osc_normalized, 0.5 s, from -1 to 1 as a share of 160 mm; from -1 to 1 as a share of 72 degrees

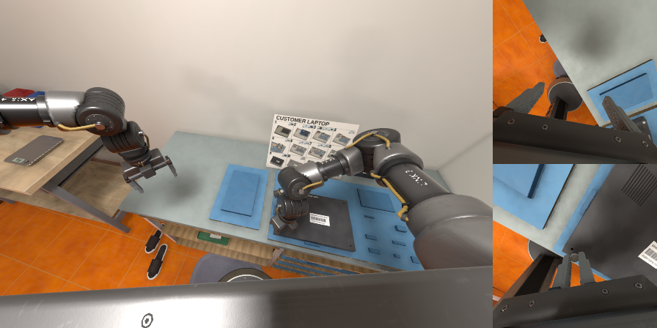R 334 -158 908, 0 0 -100, 50 -87 0, 15. L 455 297 1098, 0 0 -100, 54 -84 0, 110. Base. Camera 117 -3 1594, 63 -3 -78, -5 -100 0

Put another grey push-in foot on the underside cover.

[0.008, 0.031, -0.048, 0.000, 0.000, 0.000, 0.79, 0.000, 0.000, 0.000, 0.000, 0.000, 0.000, -1.00, 0.000, 0.000, 0.000]
